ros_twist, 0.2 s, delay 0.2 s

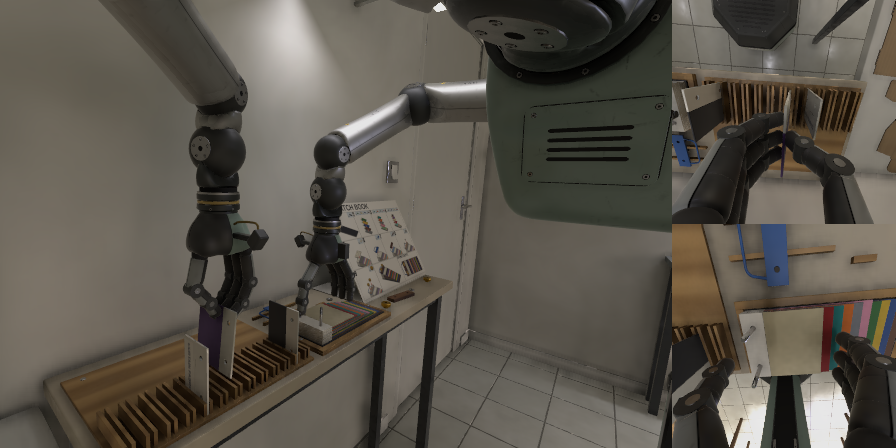R 483 -31 900, -1 1 -100, 1 -100 -1, 115, tips 0 -67 145, 23 66 147, 0 65 147, -23 65 147. L 469 228 962, 0 -1 -100, -1 100 -1, 0, tips 0 8 144, 23 -7 146, 0 -7 146, -23 -6 147. Base. Camera 28 496 1166, 63 -77 -14, -77 -64 5

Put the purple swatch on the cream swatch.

right_twist: {linear: {x: -0.002, y: -0.001, z: 0.001}, angular: {x: 0.00, y: 0.00, z: 0.00}}
right_gripper: {position: 0.115}
right_thumb: {thumb_x: 0.000, thumb_y: 0.000, thumb_z: 0.000}
right_index: {index_x: 0.000, index_y: 0.000, index_z: 0.000}
right_middle: {middle_x: 0.000, middle_y: 0.000, middle_z: 0.000}
right_ring: {ring_x: 0.000, ring_y: 0.000, ring_z: 0.000}
left_twist: {linear: {x: 0.000, y: -0.007, z: 0.147}, angular: {x: -0.06, y: 0.02, z: 0.00}}
left_gripper: {position: 0.000}
left_thumb: {thumb_x: 0.000, thumb_y: 0.000, thumb_z: 0.000}
left_index: {index_x: 0.000, index_y: 0.000, index_z: 0.000}
left_middle: {middle_x: 0.000, middle_y: 0.000, middle_z: 0.000}
left_ring: {ring_x: 0.000, ring_y: 0.000, ring_z: 0.000}
cmd_vel: {linear: {x: 0.000, y: 0.000}, angular: {z: 0.00}}
